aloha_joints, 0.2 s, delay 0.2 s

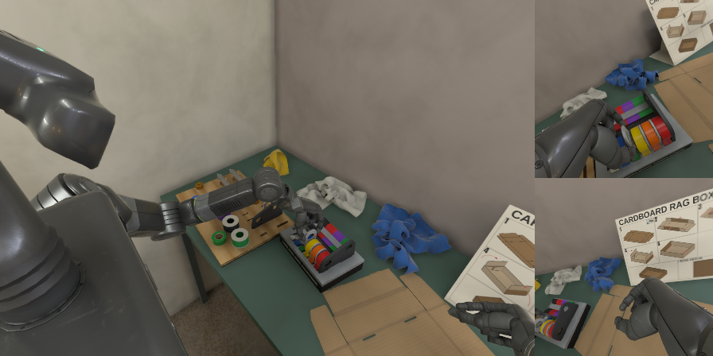R joints 30 45 -16 96 74 -68 49, 520 -237 209, -5 78 -62, 95 -14 -26, 3, tips 15 33 124, 16 60 125, 6 44 74, -10 40 66, -21 39 60. L joints 30 29 -30 104 36 -74 33, 502 138 115, -4 -26 -97, -99 14 0, 24, tips 15 -20 124, 14 -73 125, 6 -44 67, -10 -41 60, -22 -40 55. Torso joints 379. Base. Camera 71 -235 741, 48 64 -60, 79 -61 -3
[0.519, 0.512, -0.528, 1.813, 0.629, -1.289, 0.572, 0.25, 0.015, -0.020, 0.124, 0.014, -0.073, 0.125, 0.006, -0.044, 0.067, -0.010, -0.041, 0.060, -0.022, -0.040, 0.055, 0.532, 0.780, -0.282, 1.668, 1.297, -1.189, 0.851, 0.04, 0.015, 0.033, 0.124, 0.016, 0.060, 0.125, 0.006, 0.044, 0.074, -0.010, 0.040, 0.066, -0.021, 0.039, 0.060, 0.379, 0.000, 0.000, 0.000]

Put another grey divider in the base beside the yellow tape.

[0.508, 0.507, -0.532, 1.804, 0.619, -1.271, 0.569, 0.09, 0.015, -0.025, 0.124, 0.015, -0.067, 0.124, 0.006, -0.044, 0.067, -0.010, -0.041, 0.060, -0.021, -0.040, 0.055, 0.532, 0.779, -0.282, 1.668, 1.297, -1.189, 0.851, 0.04, 0.015, 0.033, 0.124, 0.016, 0.060, 0.125, 0.006, 0.044, 0.074, -0.010, 0.040, 0.066, -0.021, 0.039, 0.059, 0.379, 0.000, 0.000, 0.000]
